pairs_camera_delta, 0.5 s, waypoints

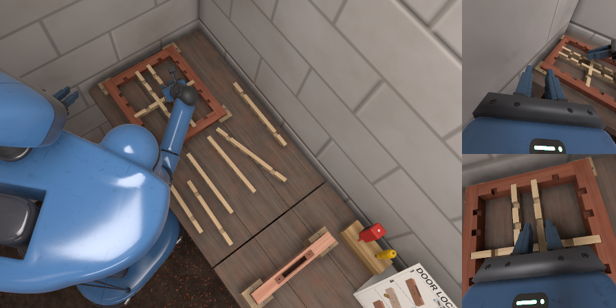R -265 -277 1599, -49 -30 82, 80 -54 27, 28. L -594 -226 1457, 39 -63 67, 89 45 -9, 28. Base. Camera 1482, 9 -34 -94

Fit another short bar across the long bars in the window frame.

R: position x=+5 y=+35 z=-74 rotation rx=+6.6 ry=+0.2 rz=+14.1 | L: position x=+47 y=+14 z=+17 rotation rx=-6.4 ry=+3.5 rz=+19.5 | base forward=+0 left=+0 turn_left=+0.0
